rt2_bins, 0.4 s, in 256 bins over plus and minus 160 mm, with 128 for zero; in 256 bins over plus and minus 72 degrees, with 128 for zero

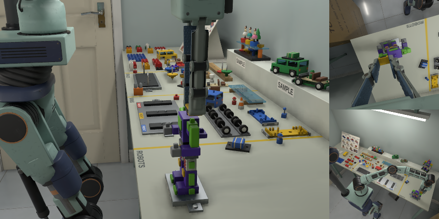R 350 -587 188, 0 1 -100, 1 100 1, 29. Base. Camera 229 -1120 349, 13 94 -32, 99 -14 -1

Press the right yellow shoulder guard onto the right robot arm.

0 128 127 125 128 128 128 223 128 128 128
